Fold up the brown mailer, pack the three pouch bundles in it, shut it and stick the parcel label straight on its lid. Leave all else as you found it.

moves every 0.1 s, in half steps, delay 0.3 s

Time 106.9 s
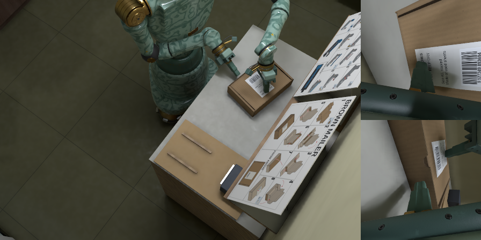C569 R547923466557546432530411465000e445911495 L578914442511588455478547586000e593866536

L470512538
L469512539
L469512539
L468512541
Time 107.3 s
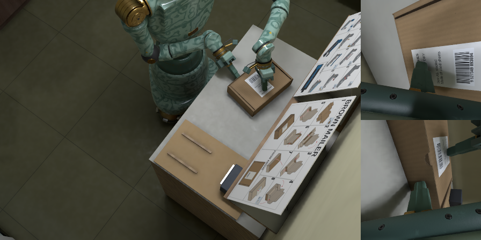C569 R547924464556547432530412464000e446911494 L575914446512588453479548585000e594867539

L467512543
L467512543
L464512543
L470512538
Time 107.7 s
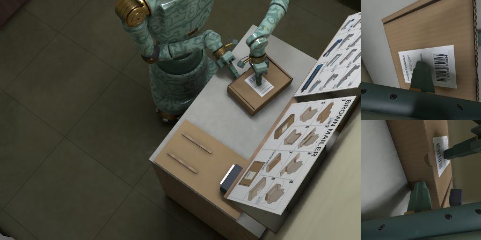C569 R547924464556547432530412464000e446911494 L569914453513587453479549585000e595868543

L483512522
hold
L494510508
hold
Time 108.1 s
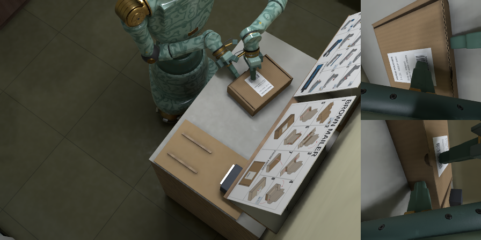C569 R547924464556547432530412464000e446911494 L564914459513587453479549585000e596869545

R498492506 L494498508
R485480519 L494478508
R469466514500500500520 L513460515499492502520
R451458485502500501500 L548458540491478495500
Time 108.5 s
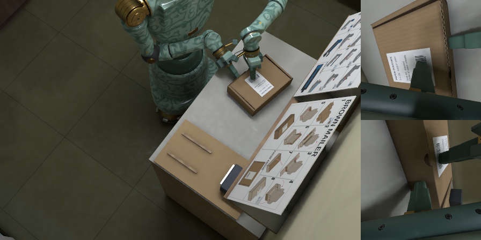C569 R547924465556547432530412464000e446911494 L564914459512588454479548585000e596869545

R441456459502500501538 L574466561486466492522
R438454449502500501500 L583472565485462493500
R437454448502500501520e457498471 L584472565485462493519
R438456449502500501500e461496469 L582472567485462490500
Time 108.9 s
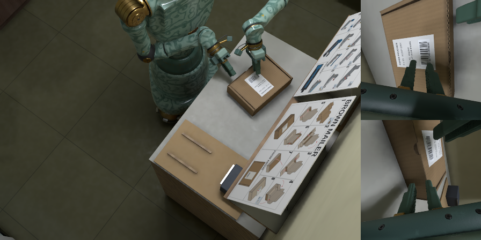C569 R539917464556548433530412463035e441912496 L571907465519586452470552580034e599866550

R444460441503500505510 L582474567485470490511
R457468428507500508500 L582478567485484490500
R466474420509500507509 L582482567486494489510
R468476417509502507500 L581484566486498489500
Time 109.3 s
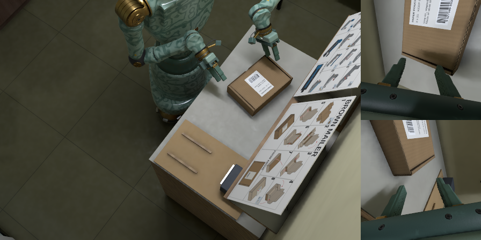C569 R525907452556550434532413461070e431911490 L589901480537578450454563562069e604862568

R473480433507502508500 L565484553487500490500
R486490469 L532492527
L507498508500500497500
hold
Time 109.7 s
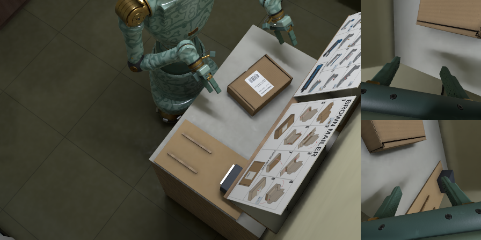C569 R517901434552558438537419455080e431910480 L608896496546568442457574552080e603851596

R500500500 L498500499
hold
hold
hold
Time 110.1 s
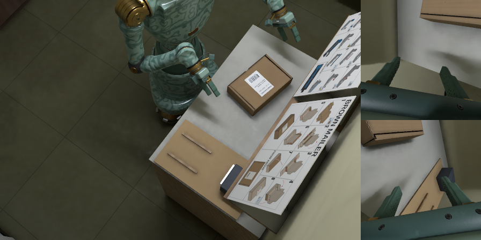C569 R517901432552559438537419455080e431910480 L608896496547567442458574552080e603850597

hold
hold
hold
hold
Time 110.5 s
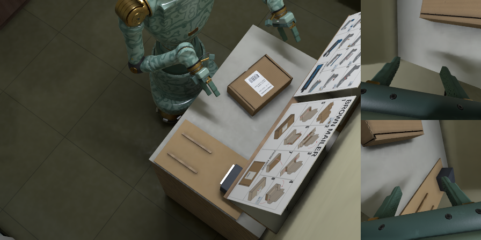C569 R517901432552558437537419455080e431910480 L609896496547567442458574552080e603850597

hold
hold
hold
hold
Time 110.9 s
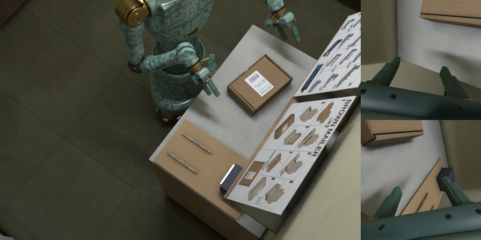C569 R517901432552558437537419455080e431910480 L609896496547567442458574552080e603850597

done
